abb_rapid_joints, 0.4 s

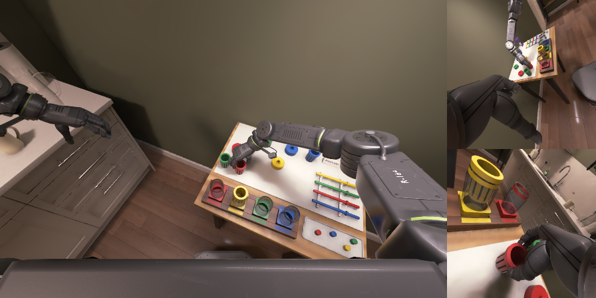R joints 66 26 -103 65 122 -49 -87, 496 -71 913, 0 0 -100, -26 96 0, 44, tips 13 9 104, 20 66 105, 5 66 105, -9 34 55, -18 33 49. L joints -48 98 40 95 130 -68 -74, 437 392 1168, 0 1 -100, -26 97 1, 81, tips 13 10 103, 18 -89 104, 3 -90 105, -11 -90 102, -24 -88 86. Torso joints 901. Base. Head 0 55. Camera 126 2 1560, 57 0 -82, 0 -100 0
T_ROB_R: MoveAbsJ [66.4,26.0,-102.9,65.2,122.4,-49.1,-86.8], vmax, fine, tool0;
T_ROB_R: g_MoveTo 44.2;
T_ROB_R: Set_thumb [13.0,9.4,104.5];
T_ROB_R: Set_index [19.9,66.1,105.3];
T_ROB_R: Set_middle [5.5,66.2,105.2];
T_ROB_R: Set_ring [-8.5,33.8,55.0];
T_ROB_R: Set_little [-17.7,33.1,49.3];
T_ROB_L: MoveAbsJ [-47.9,98.2,40.4,95.4,129.9,-67.7,-73.7], vmax, fine, tool0;
T_ROB_L: g_MoveTo 80.6;
T_ROB_L: Set_thumb [12.7,10.4,103.3];
T_ROB_L: Set_index [17.7,-89.1,104.2];
T_ROB_L: Set_middle [3.4,-89.6,105.2];
T_ROB_L: Set_ring [-10.5,-90.1,102.1];
T_ROB_L: Set_little [-23.7,-87.9,85.7];
Set_torso [900.8];
Set_base [0.0,0.0,0.0];
Set_head [0.0,55.0];

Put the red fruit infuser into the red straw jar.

T_ROB_R: MoveAbsJ [68.9,27.9,-103.3,69.7,121.6,-49.1,-83.5], vmax, fine, tool0;
T_ROB_R: g_MoveTo 28.3;
T_ROB_R: Set_thumb [14.0,33.3,100.5];
T_ROB_R: Set_index [18.9,53.1,103.2];
T_ROB_R: Set_middle [4.5,53.3,102.0];
T_ROB_R: Set_ring [-8.5,33.8,51.5];
T_ROB_R: Set_little [-16.8,33.1,46.5];
T_ROB_L: MoveAbsJ [-47.9,98.2,40.4,95.5,129.9,-67.8,-73.7], vmax, fine, tool0;
